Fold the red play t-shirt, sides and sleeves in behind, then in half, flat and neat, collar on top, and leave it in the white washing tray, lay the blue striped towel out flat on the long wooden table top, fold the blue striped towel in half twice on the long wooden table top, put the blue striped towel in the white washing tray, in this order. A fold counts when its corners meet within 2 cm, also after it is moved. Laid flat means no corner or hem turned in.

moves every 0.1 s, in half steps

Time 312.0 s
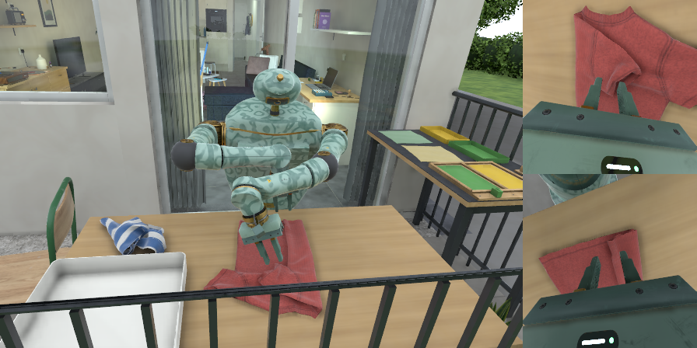C527 R526655494514598511599486502036e449596470 L516657427538591487409540510029e554605477

L501488519508492497500
L500490517506494498500
L501492512503496498500
L500496507502496499500
hold
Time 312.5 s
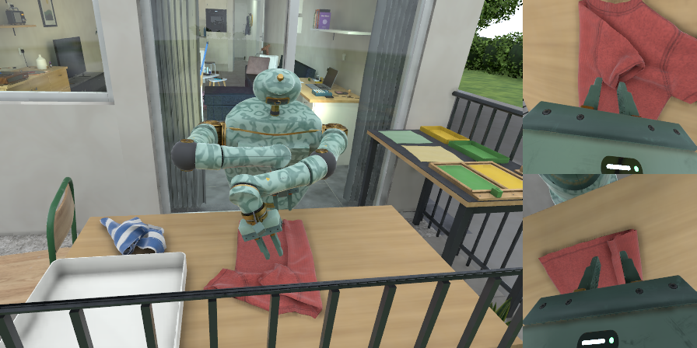C527 R527655494514598511599486502036e449596470 L516655430540591493409541507029e552603477

L501500502500500500500
hold
L500498500
hold
hold
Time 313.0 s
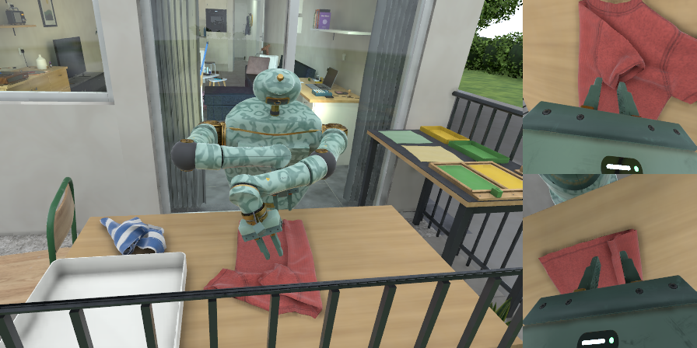C527 R527655494514598511599486502036e449596470 L516655430540591493409541507029e552603477

R490502503 L487502499496504505503
R477504502500498503500 L476504498494508509505
R466506500 L464506494489512513500
R458506501500500503503 L457506492486516515500
R454508502500500503500 L451508491486518518500
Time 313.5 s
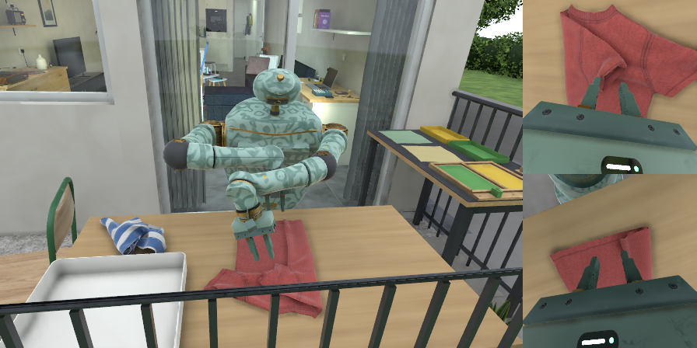C527 R519657494512599511599487503039e443596471 L507657428530594481406532514034e553604477

R450510502498500504500 L447510492484518519503
R444510501499500506500 L443510490483520520500
R441510501499500506500 L440508489484522522500
R442510503 L438508491484522522500
R442510503498500504504 L438508491482520523503
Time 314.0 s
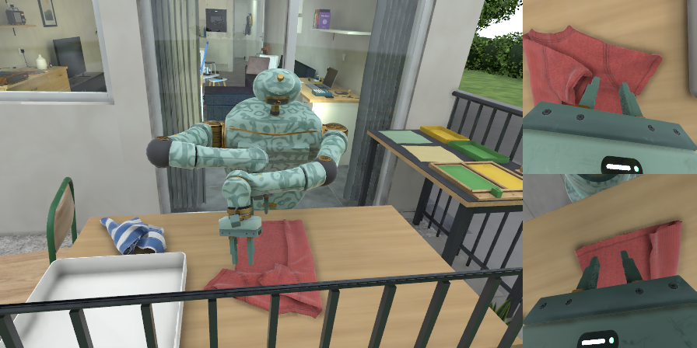C527 R504660494509599510599490503039e430596474 L491660426506593464406517528040e554609477

R444510501499500506500 L440508492481520521500
R448510501 L445506493483520520500
R454510502501500504500 L451506494486518518500
R460508502 L456504495487516517504
R468504501498498504500 L465504496489512513500
